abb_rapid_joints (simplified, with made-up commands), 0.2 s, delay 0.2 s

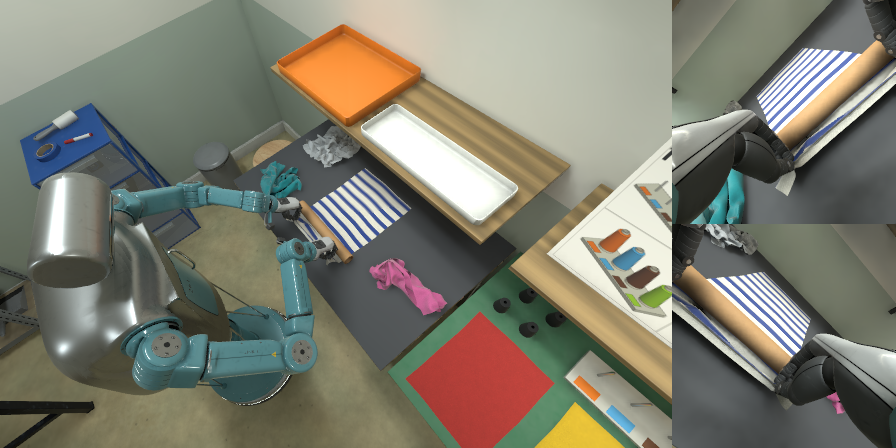R joints 53 28 -65 103 21 -81 64, 523 -108 51, -2 0 -100, 100 -1 -2, 0, tips 12 44 123, 17 53 124, 4 54 124. L joints 48 24 -58 101 17 -84 57, 525 99 51, -2 1 -100, -100 0 2, 0, tips 12 -42 123, 17 -52 124, 5 -52 123. Torso joints 294. Base. Camera 382 -583 1073, 21 47 -86, 79 -60 -13
T_ROB_R: MoveAbsJ [53.4,28.3,-64.9,102.6,20.9,-81.2,63.5], v10, fine, tool0;
T_ROB_R: g_MoveTo 0.0;
T_ROB_R: Set_thumb [11.5,44.3,122.5];
T_ROB_R: Set_index [17.4,53.3,124.4];
T_ROB_R: Set_middle [4.0,54.0,124.3];
T_ROB_L: MoveAbsJ [48.2,23.7,-57.6,101.4,16.7,-83.9,56.9], v10, fine, tool0;
T_ROB_L: g_MoveTo 0.0;
T_ROB_L: Set_thumb [11.9,-42.2,122.7];
T_ROB_L: Set_index [17.5,-52.0,124.2];
T_ROB_L: Set_middle [4.6,-51.8,123.3];
Set_torso [294.5];
Set_base [0.0,0.0,0.0];

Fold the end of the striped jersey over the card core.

T_ROB_R: MoveAbsJ [57.1,26.0,-63.0,97.1,27.7,-83.1,59.1], v150, fine, tool0;
T_ROB_R: Set_thumb [18.3,64.4,113.4];
T_ROB_R: Set_index [19.4,38.2,117.5];
T_ROB_R: Set_middle [4.9,48.0,121.6];
T_ROB_L: MoveAbsJ [52.1,21.4,-55.6,96.0,22.6,-85.9,53.1], v150, fine, tool0;
T_ROB_L: Set_thumb [17.9,-62.5,113.8];
T_ROB_L: Set_index [19.5,-37.1,117.4];
T_ROB_L: Set_middle [4.9,-46.8,121.1];
